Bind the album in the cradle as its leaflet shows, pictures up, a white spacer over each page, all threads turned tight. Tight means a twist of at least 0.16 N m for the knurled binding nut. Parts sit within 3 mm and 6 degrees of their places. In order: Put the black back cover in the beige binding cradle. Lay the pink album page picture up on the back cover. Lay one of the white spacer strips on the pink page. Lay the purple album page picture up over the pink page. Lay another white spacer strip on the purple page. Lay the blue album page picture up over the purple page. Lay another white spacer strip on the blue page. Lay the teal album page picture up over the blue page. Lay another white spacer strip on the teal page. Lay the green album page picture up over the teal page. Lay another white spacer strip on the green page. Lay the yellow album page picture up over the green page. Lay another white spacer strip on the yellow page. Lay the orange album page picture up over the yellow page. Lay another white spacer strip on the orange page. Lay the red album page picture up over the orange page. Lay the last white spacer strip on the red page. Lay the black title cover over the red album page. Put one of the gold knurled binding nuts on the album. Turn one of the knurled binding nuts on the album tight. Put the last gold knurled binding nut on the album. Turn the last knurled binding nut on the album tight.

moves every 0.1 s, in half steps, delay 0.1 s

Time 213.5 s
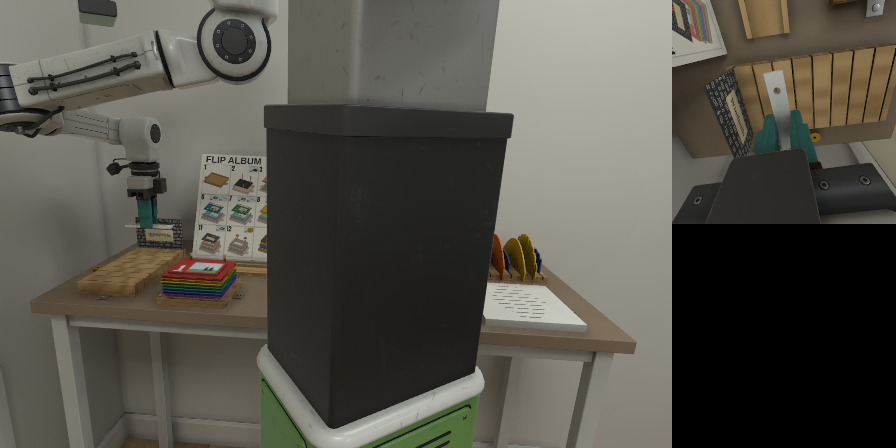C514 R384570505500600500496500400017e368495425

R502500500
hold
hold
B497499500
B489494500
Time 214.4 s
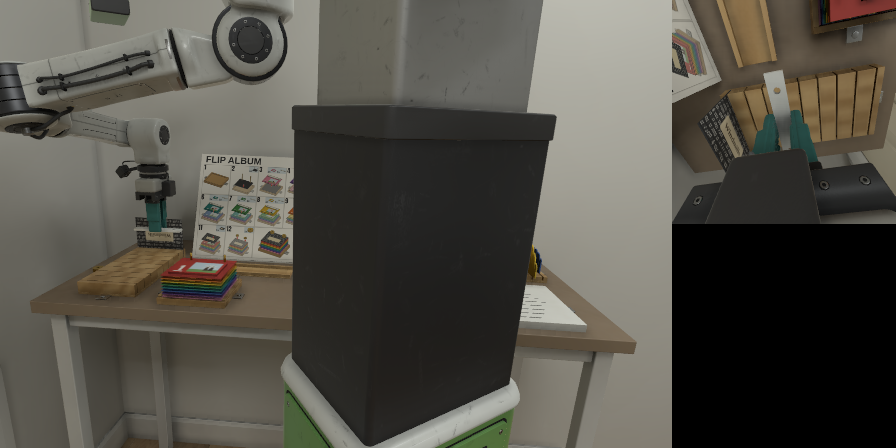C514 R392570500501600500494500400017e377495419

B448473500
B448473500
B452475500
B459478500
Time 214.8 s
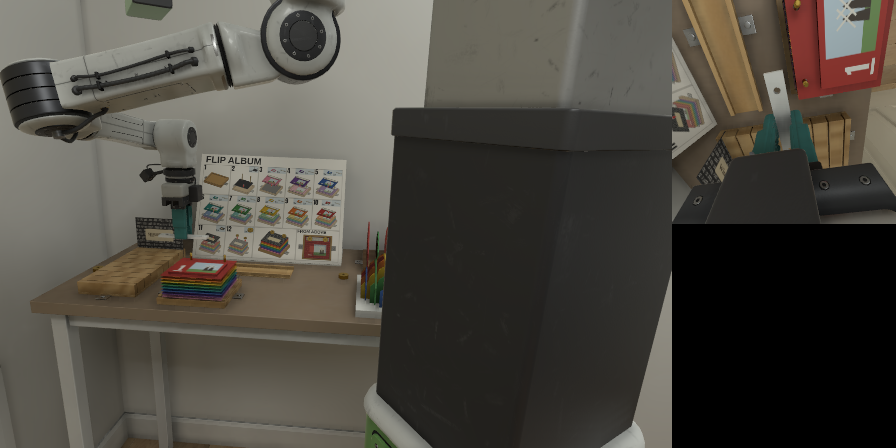C514 R415570485500600500494500400017e398495406

B467483500
B478489500
hold
hold
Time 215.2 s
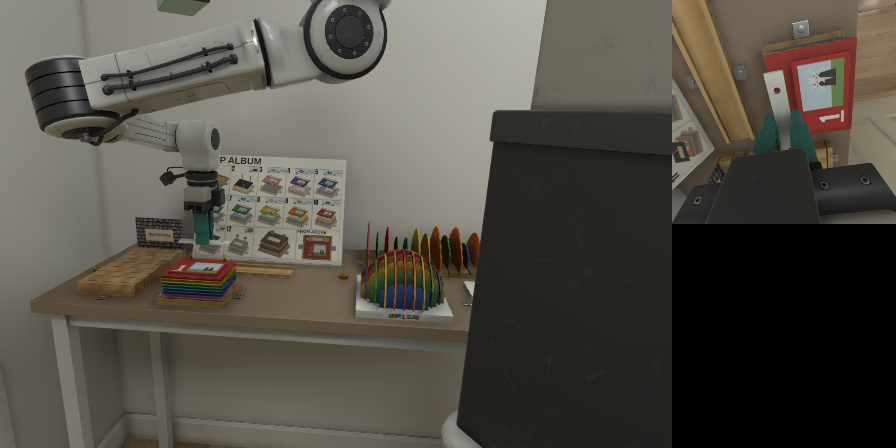C514 R429570476500600500494500400017e412495397

hold
hold
hold
hold
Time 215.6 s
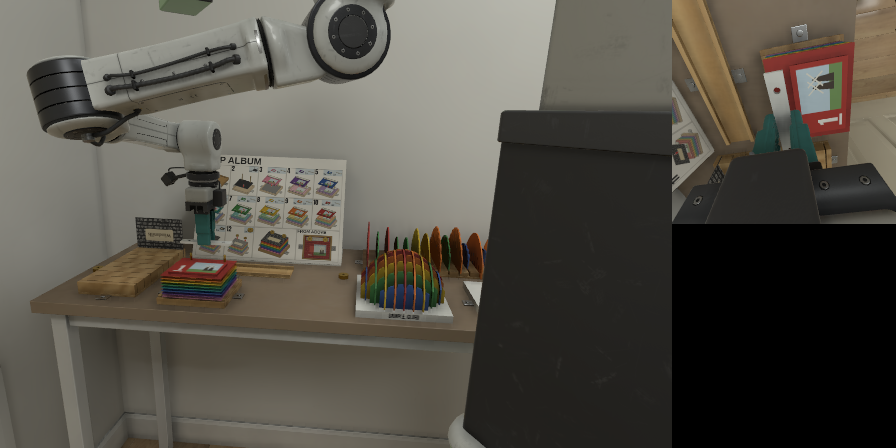C514 R429570476500600500494500400017e412495397

R503500512 B500500500
R502502520
R502506510
R499510494
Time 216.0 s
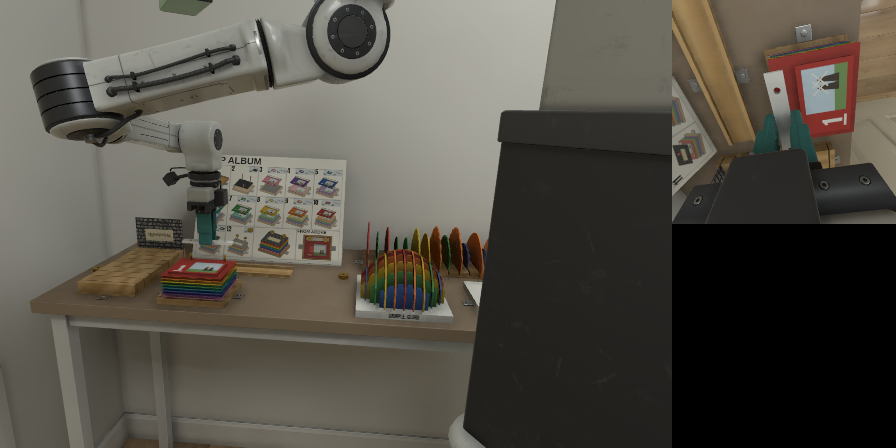C514 R429571478500600500494500400017e412496399

R500518490
R501522496
R500518500
R500506500
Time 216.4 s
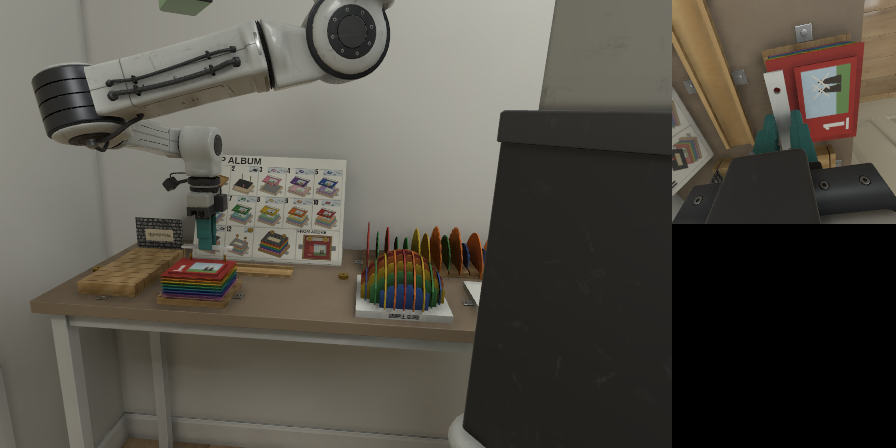C514 R429574478500600500494500400017e413497398

hold
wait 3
R500502500500502500500
R500506500
R500510500
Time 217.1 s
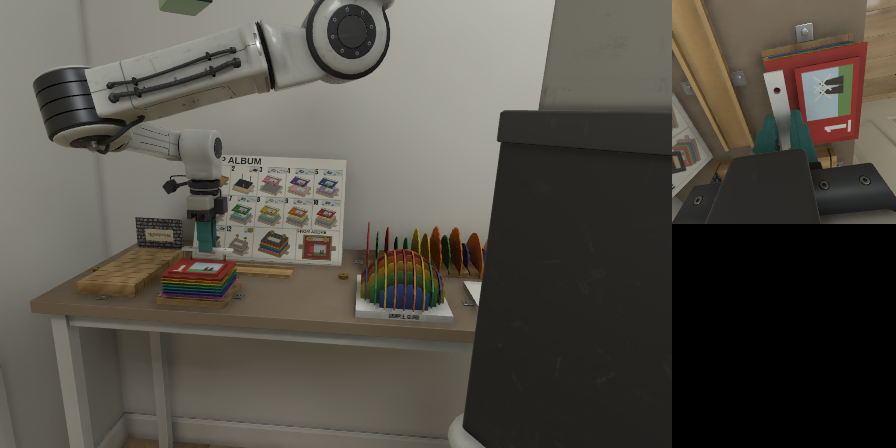C514 R429575478500600500493500400017e413498398

R500510500
R500510498
R500512498
R500512500
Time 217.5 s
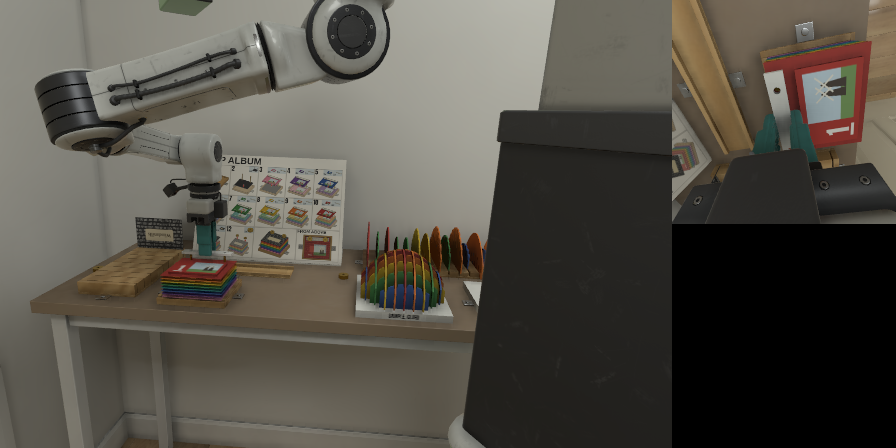C514 R429577477500600500493500400017e413499398

R500512500
R500510500
hold
hold
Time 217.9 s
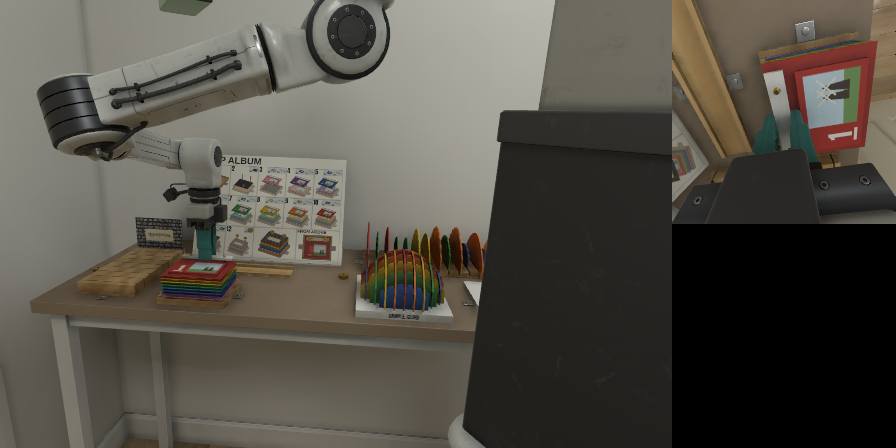C514 R429580477500600500493500400017e414501399

hold
R502498500500500500510
R502498500500500500509
hold
hold
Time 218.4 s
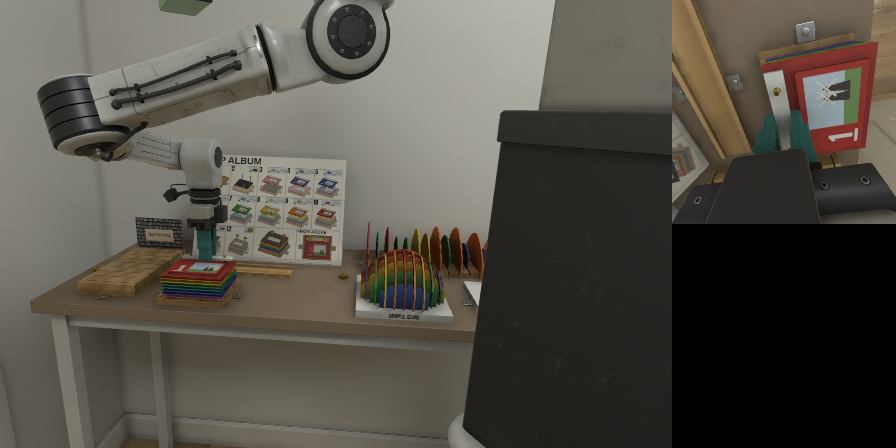C514 R429580477500600500493500400017e414501399

R500500500
hold
R500498500
R500494500
R500488500
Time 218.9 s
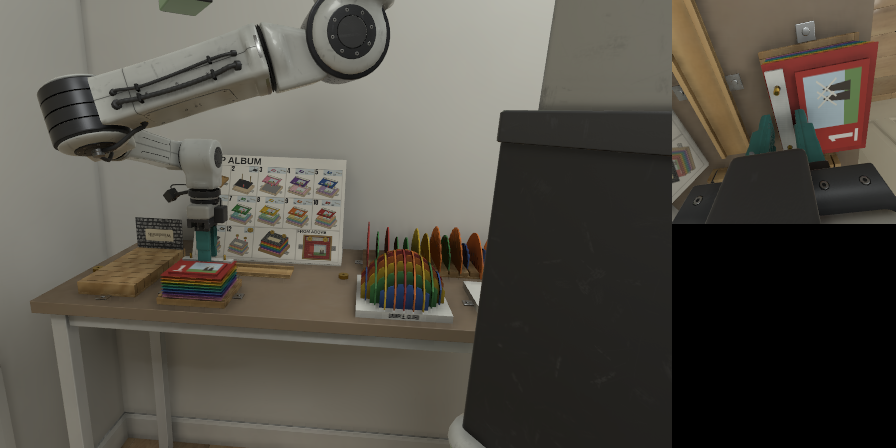C514 R429580477500600500493500400026e414501399

R500482500
R500478500
R500476500
R500480500
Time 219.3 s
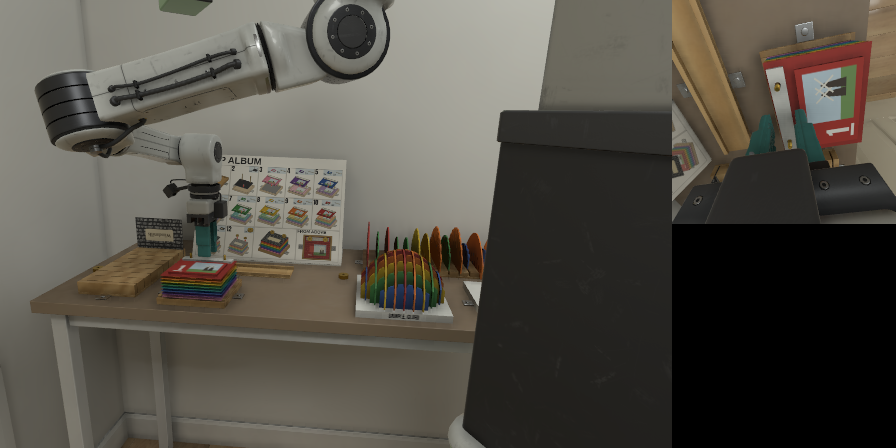C514 R429577477500600500493500400026e413499398

hold
hold
hold
R497486503500500500487
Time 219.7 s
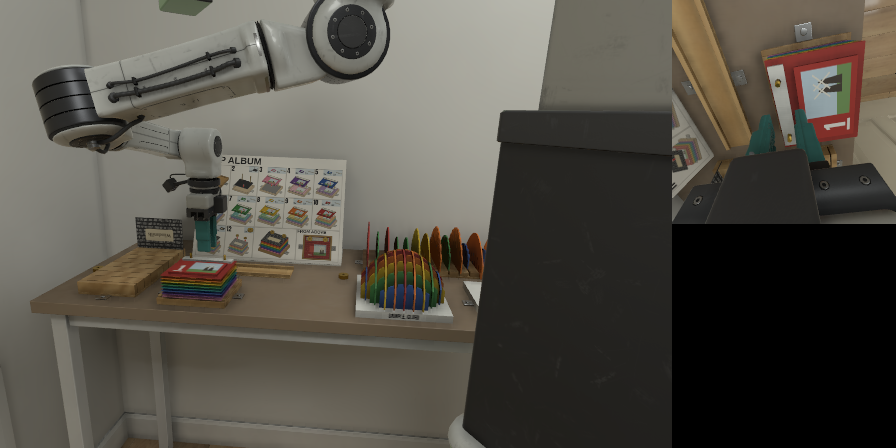C514 R429574478500600500493500400026e413498398

R492472508
R477462524
R458462542
R440466561e490470554
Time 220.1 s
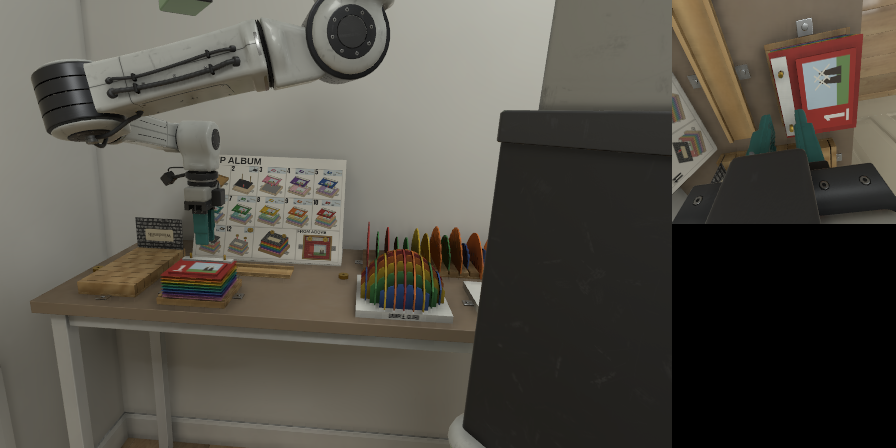C514 R427569480500600500493500400021e412495400

R426472572e493474567
R422476579
R420480580500500502500
R420480580
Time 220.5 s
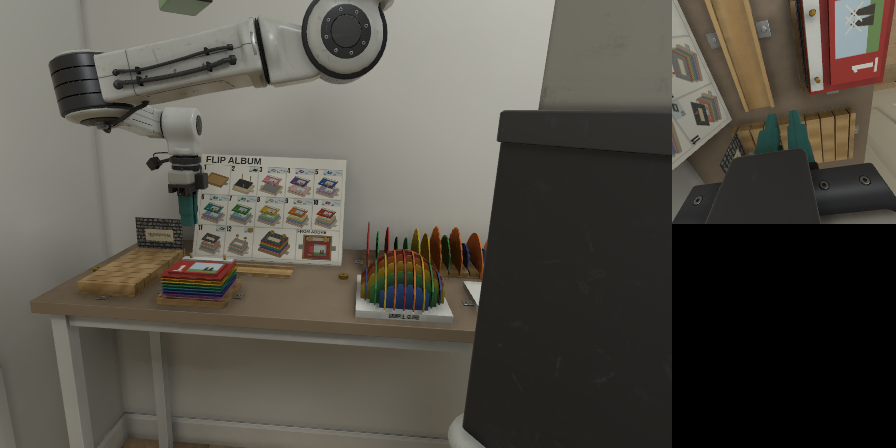C514 R412563494501600500493500400013e411491412

R420480580
R420482580e517484595
R419486578e525484601
R428492570e531492602
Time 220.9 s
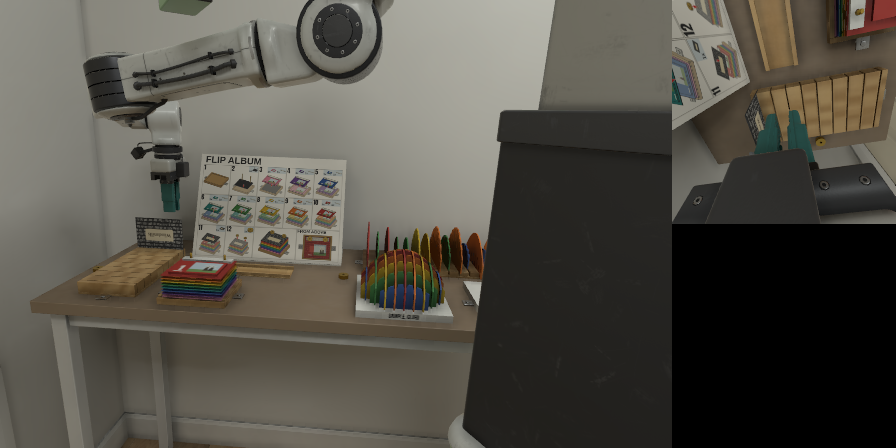C514 R395559510501600500493500400013e413488431

R439502557e536498596
R461514537500498502500
R478522519
R491518506
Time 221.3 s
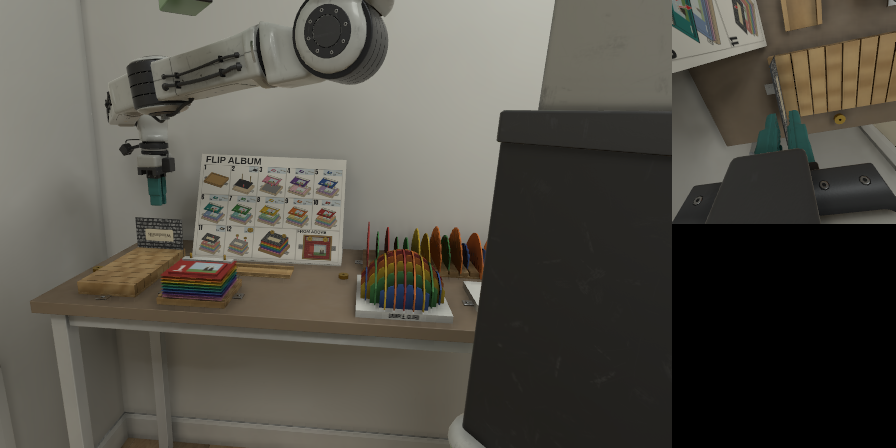C514 R383559522501600500493500400013e420487450

hold
hold
hold
hold
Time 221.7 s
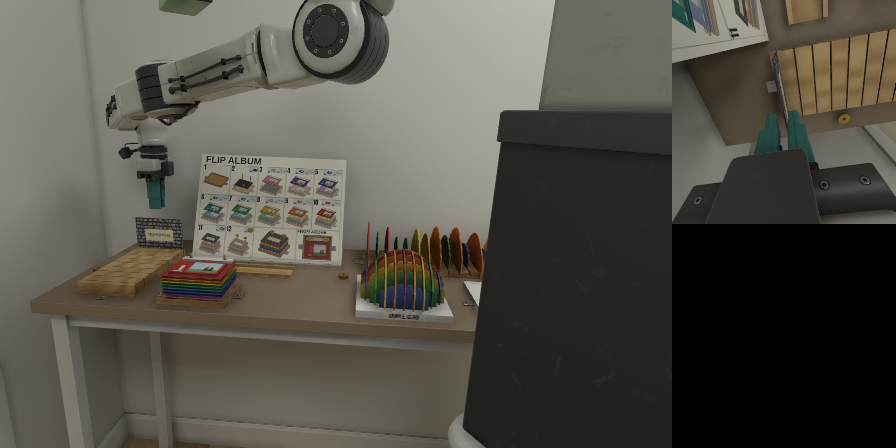C514 R382562523500600500494500400013e422488452

R500524502
R500548502
R502558502
R500548500
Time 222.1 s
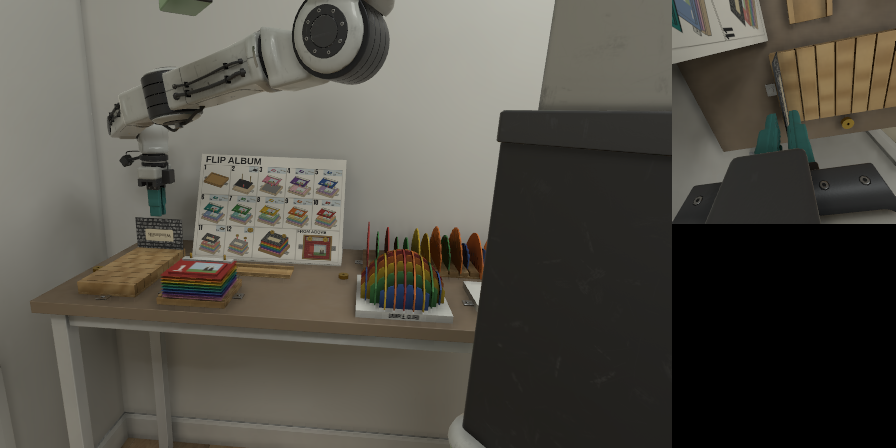C514 R382568524500600500494500400013e423491454

R500538500
R500526500
R500514500
hold
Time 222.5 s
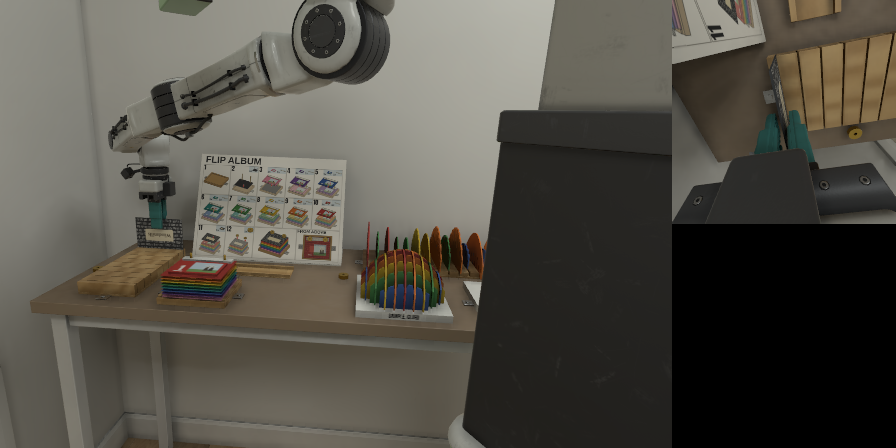C514 R382576524500600500494500400013e426496457

hold
R500498500500502500487
hold
R500498500500500500500
hold
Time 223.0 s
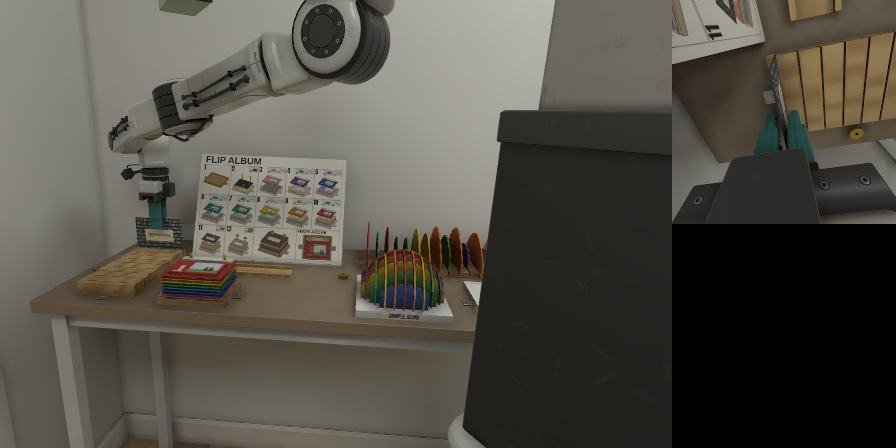C514 R382576524500600500493500400011e427496458

hold
hold
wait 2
R500490500
R500480500
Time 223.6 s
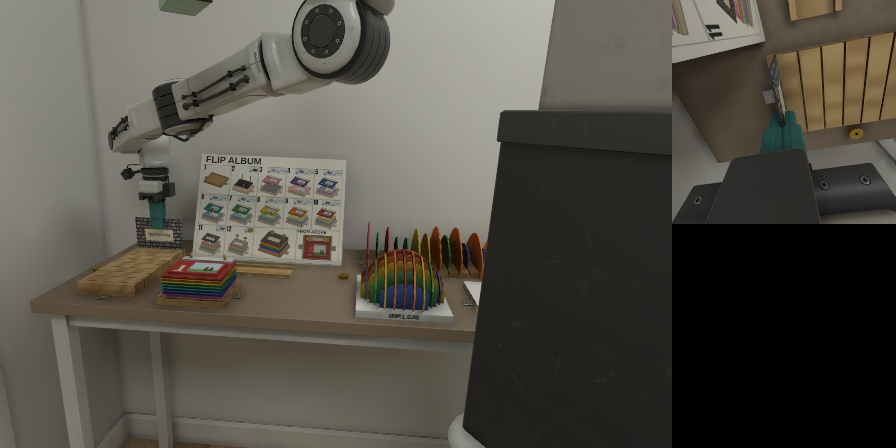C514 R382576524500600500493500400005e427496458

R500464500
R502452500500498500500
R502454498508484498500
R499466494516468496500
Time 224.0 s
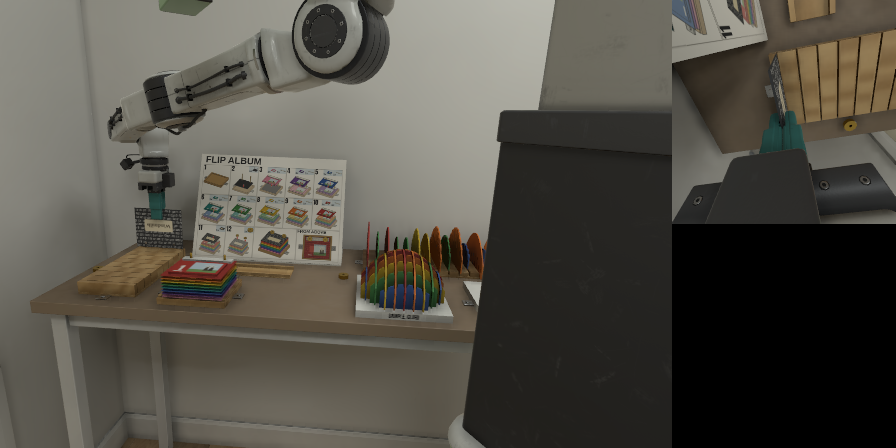C514 R382568524500600500495500400005e424493455

R497472486523452493500e461498419
R498472480528440489500e459502403
R499472469531432485500
R506476462534428480500
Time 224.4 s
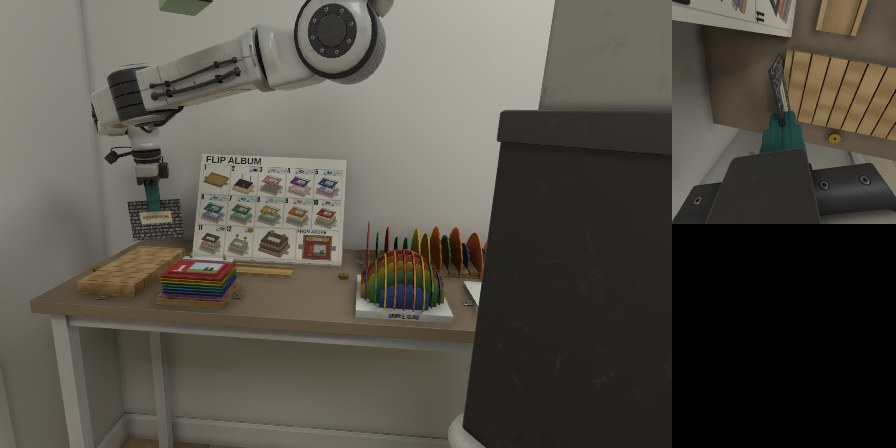C514 R381562520501598518532517407005e416492439

R510480455533428474500
R514484452534430470500
R519486449533432466500e511552378
R526488445532432462500e524556380
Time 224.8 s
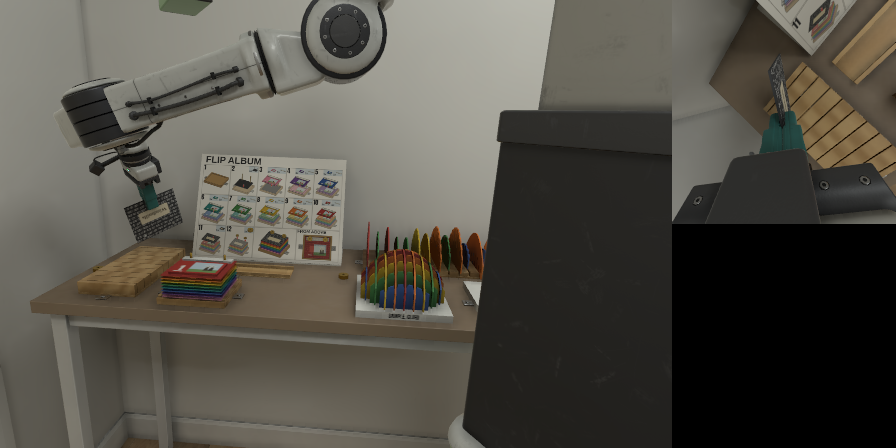C514 R384558511503590543576526441005e413500413

R532488442533436456500e539566384
R537490438532438452500e555576391
R541494435531442448500e569580398
R547496436531446446500e584584407
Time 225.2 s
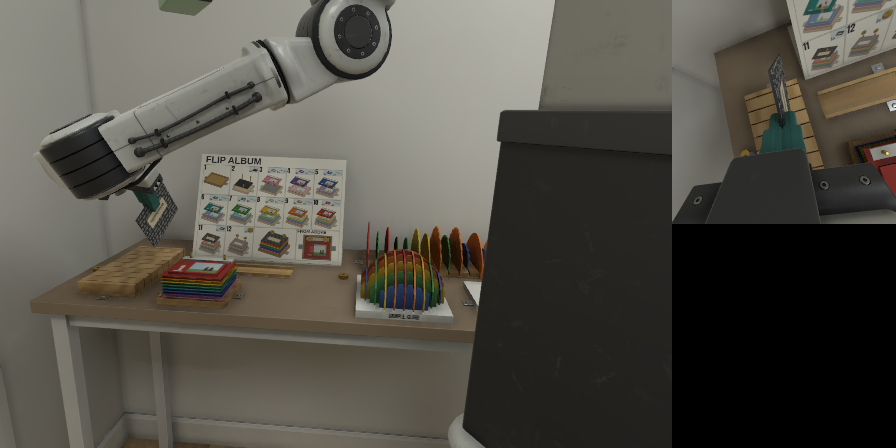C514 R391556499504576564599505487005e421513389

R551498435530450442500e598586416
R556500432531452438500e613588427
R560504429531456436500e626586439
R564508430530460434500e637582455
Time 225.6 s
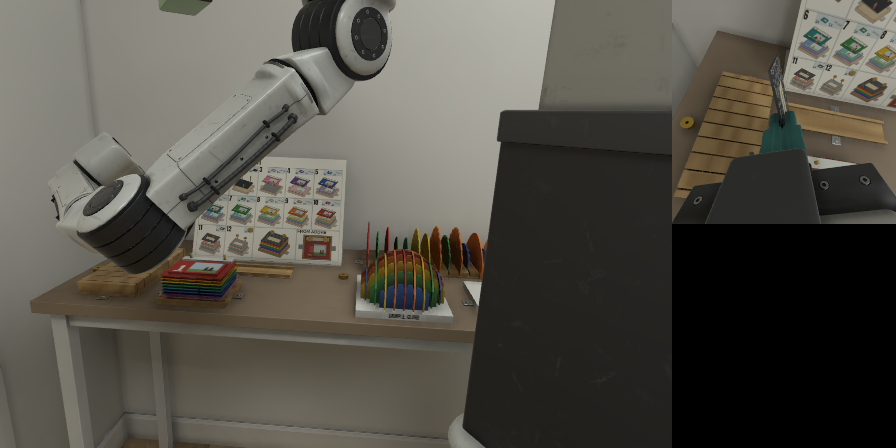C514 R401555484505557582591463520005e441531371

R567512432528466432500e643574470
R569518433527472430500e638556475
R569526435529476428500e624534470
R570536437528478426500e619522475
